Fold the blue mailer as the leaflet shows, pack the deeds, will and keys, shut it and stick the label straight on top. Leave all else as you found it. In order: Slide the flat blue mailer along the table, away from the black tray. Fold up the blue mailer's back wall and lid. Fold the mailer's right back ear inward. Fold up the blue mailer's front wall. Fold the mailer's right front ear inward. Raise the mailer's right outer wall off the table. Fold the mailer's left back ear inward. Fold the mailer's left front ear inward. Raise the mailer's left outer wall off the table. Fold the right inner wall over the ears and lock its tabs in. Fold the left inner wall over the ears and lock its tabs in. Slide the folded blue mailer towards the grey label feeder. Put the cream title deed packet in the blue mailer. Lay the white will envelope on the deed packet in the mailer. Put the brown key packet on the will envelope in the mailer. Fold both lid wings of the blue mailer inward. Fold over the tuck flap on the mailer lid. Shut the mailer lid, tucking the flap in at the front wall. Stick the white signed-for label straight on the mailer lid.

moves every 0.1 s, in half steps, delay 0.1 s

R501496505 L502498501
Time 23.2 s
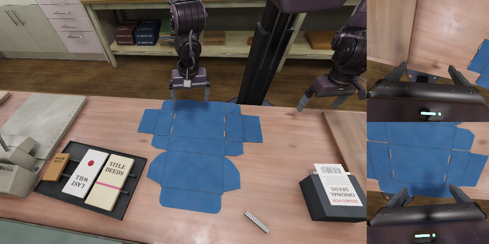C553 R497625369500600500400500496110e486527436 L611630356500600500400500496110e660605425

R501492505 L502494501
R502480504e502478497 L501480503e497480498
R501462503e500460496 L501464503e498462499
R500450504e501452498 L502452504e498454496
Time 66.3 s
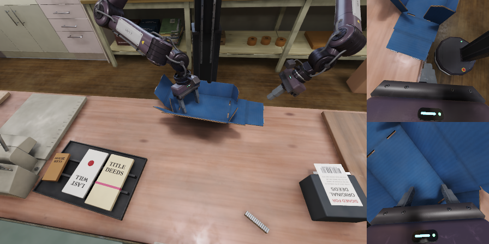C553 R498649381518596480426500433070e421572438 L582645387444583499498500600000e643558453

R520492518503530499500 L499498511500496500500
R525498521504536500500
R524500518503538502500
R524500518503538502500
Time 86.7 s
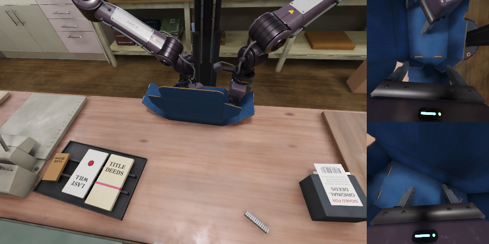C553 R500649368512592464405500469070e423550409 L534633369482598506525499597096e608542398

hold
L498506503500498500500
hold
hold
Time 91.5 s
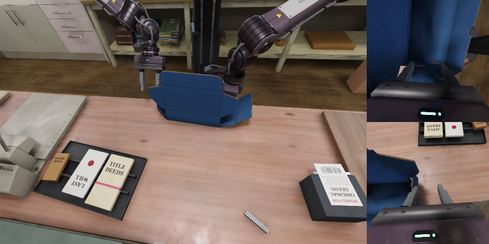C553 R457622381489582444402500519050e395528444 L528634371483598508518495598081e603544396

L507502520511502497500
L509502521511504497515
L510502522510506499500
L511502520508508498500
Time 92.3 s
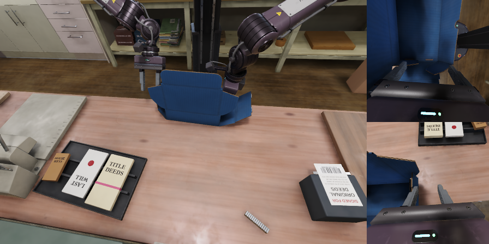C553 R457622381489582444402500519050e395528444 L530633377486598514527490596110e604543397

L502510504495504501500
L503506499500504500476
L499506497503498499500
L496506495503494499492
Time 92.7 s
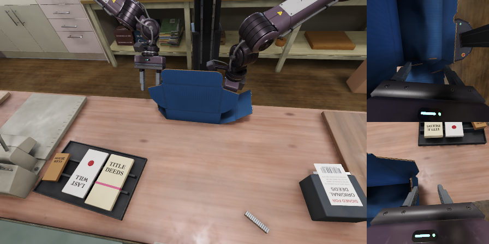C553 R457622381489582444402500519050e395528444 L530634377485598511528493596086e605543397

L496506495500490500500e490500497
L496506495500488500493e495496497
L499508495497490501500
L500508493495492501495
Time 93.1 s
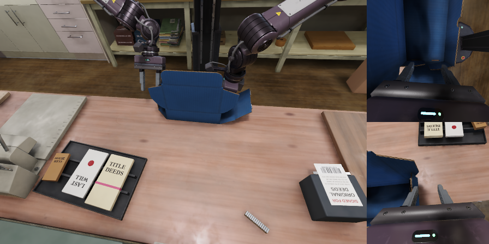C553 R457622381489582444402500519050e395528444 L529634375484598509521495598071e604543397

L501510494493494500500
L501510494493496500500
L500512496495496501500
R502500501 L500514496497496501500
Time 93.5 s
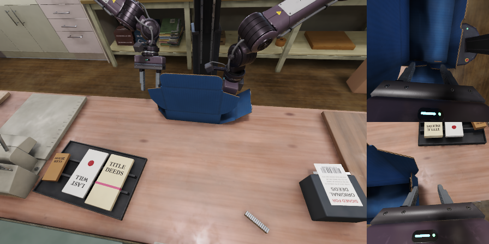C553 R457622381489582444402500519050e395528444 L528634373482598503518500598066e605543397

L501514498
hold
L502514501
hold
R507498500 L502514501500498500493
R533492494500498500500 L502514504
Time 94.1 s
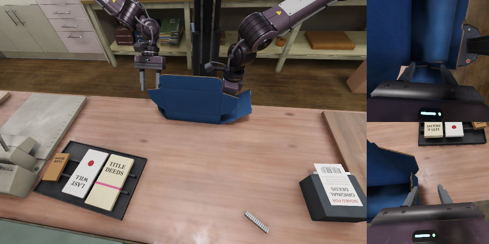C553 R457622381489582444402500519050e395528444 L528634373482598502517501598065e605543397

R562490489500496500500 L506514506
R577508486500496500500
R574532487
R552546493
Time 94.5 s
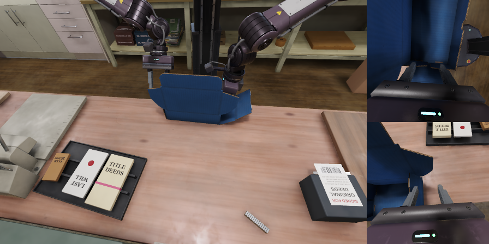C553 R470623379491582443401500516050e402538430 L528635373482598502517501599058e606544397

R529550498
R515548502
R508544502500498500492
R496538502
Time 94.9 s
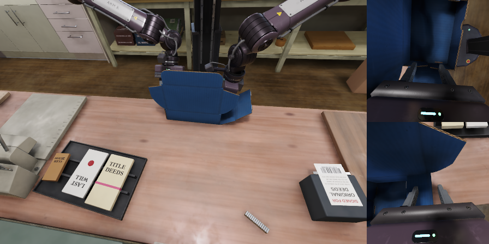C553 R476634378490582443401500517050e407542424 L528635373482598502517501599058e606544397

R490532501497500501486e509492480
R494530499490500501500
R500530493484500504500
R499530490489500515500
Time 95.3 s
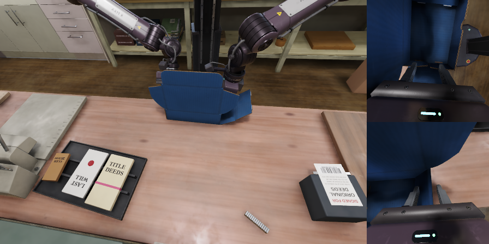C553 R476641378491579439401501516037e412541416 L528635373482598502517501599058e606543397

R501528494498500520488
R502518501502500517500
R499508502505500512490
R498506503502500508490
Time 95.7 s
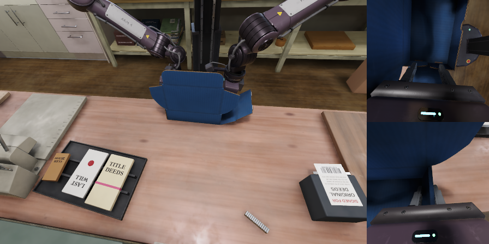C553 R476644376483575437402491516027e416545413 L528635373482598502517501599058e606543397

R495502501500500504491
R494500503500500500491 L501510505
R492500502500502496500
R489500503500502493496
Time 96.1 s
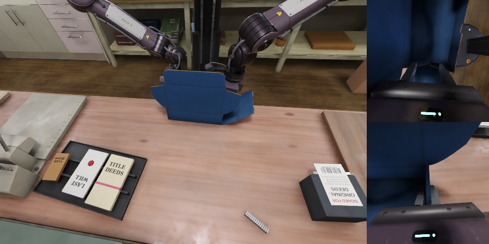C553 R475645376485576437401493515011e415543413 L528635373482598502517501599058e606543397

R488500505498502487500
R490500506499502486500e485494514 L504510505501500498500
R495498504498500487500e479502525
R497498505501500503500
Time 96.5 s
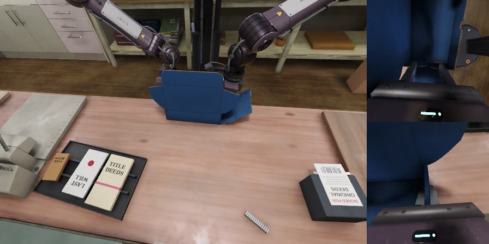C553 R473645376490576436401501517009e414541414 L528635373482598503517501599058e606543397

R500498504503500518500
R499498502503498515500
hold
hold
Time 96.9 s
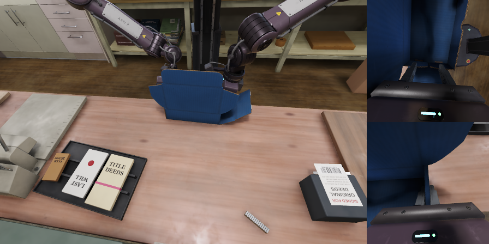C553 R473644377486576436401495516009e413544415 L528635373482598502517501599058e606544397

hold
R495502488502500504500 L501510491
R493502475502502501500 L500510477
R494502471501502498500 L498510471
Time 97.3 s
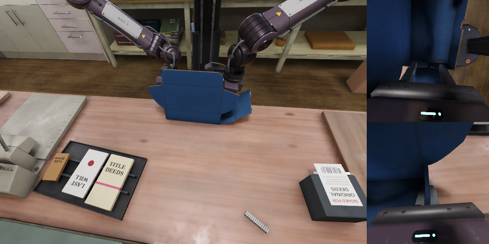C553 R473644375487576436401497516009e412544417 L528635371482598502517501599058e604543397

R493504473499500497500 L500508472
R496512484 L501508482
R498520496501500503504
R499522502501500503500
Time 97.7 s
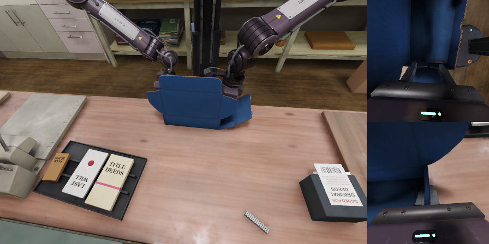C553 R472645370489576436401499516009e412544418 L527635367482598503517500599058e602543396

hold
hold
R499512502
hold
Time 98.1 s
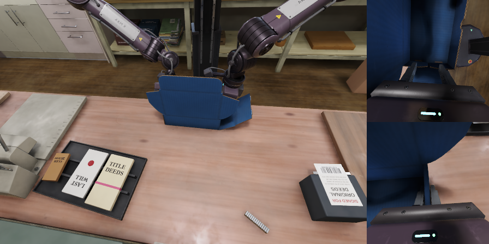C553 R472646370489577437401499516013e412545419 L527635367482598502517501599058e602543396

hold
hold
hold
R500508500495500501497 L512480500500494500497
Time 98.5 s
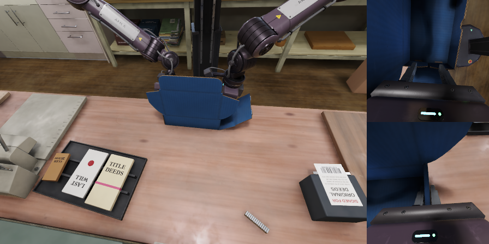C553 R472646370489578438401499516013e411545419 L527635367482598502517501599058e602543396

R500506500 L517456498501486503500
R500504500 L518454497499476506500
R500502500 L524470498499468509500
R500502500496500502497 L527480497499466511497
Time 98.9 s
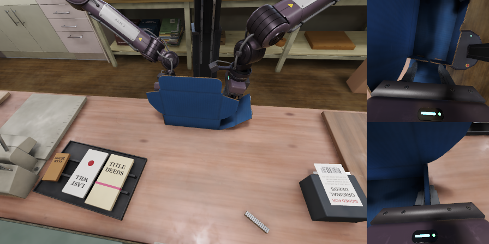C553 R472646370489577438401499516010e411545419 L531627366478598499500501600055e610541398

L528484495499464511500
R500502500 L529486494500464512500
L529488494499464509500
L532490493498464508500
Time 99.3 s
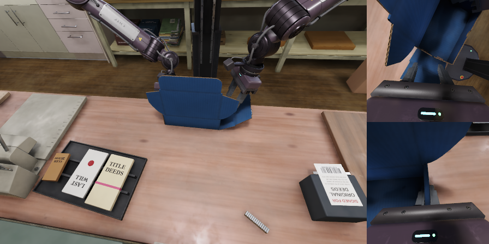C553 R472646370489577438401499516009e411545419 L537624364472596491472501596052e620542405

L532494493495464509500
L534498492493464508497
L535498490493466508497e535500532
L536500489492466509500e535496532
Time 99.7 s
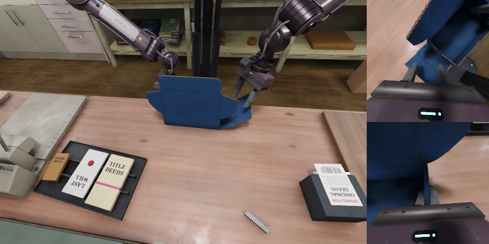C553 R472646370489577438401499516009e411545419 L545623362470593479447502585052e629543412

L535500490492464507497
L537500491492464507500
L538498490492464507500
L537500491493464508500
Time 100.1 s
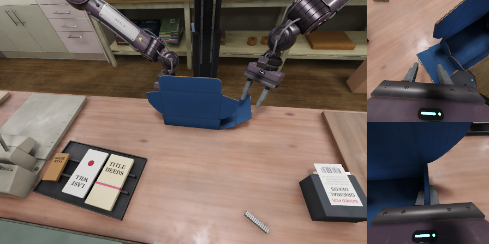C553 R472646370489577438401499516009e411545419 L552623360472590467428503569049e634543418

L535500490493464508500
L538500490492464507500
L537500491492464507500
L537504491492464507500
